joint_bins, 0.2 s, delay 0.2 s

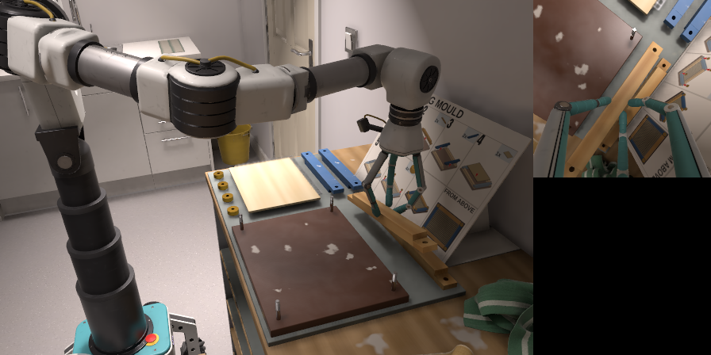R joints 75 46 -75 69 83 -88 15, 668 -402 958, -1 9 -100, 99 10 0, 29, tips 0 -30 200, 17 9 199, -9 7 199. Torso joints 449. Base. Camera 236 -1099 1459, 21 86 -47, 96 -27 -6

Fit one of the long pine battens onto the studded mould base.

125 126 128 125 127 132 126 19 128 128 128 128 128 128 128 128 128 128 128 128 128
